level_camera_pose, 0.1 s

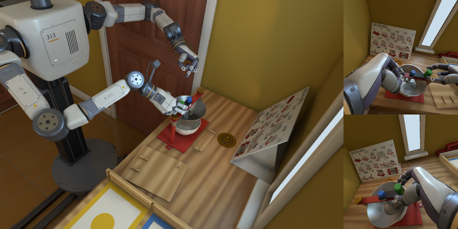R 84 624 718, 62 64 46, 59 1 -81, 37, tips 14 21 125, 24 73 126, 6 73 125, -10 41 63, -21 39 57. L 114 571 865, -12 71 -69, -98 2 20, 0, tips 21 -44 80, 18 -48 125, 6 -44 74, -10 -40 66, -22 -39 60. Base. Camera 1686, 5 69 72, 100 -8 0
R521656430562564546559501419037t500500500i500500500m500500500r500500500l500500500 L528643466488571431402502520000t500500500i500500500m500500500r500500500l500500500 B500500500

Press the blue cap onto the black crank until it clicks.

R521654430562564546559501419038t500499500i500501500m500501500r500500502l500499501 Li499500500
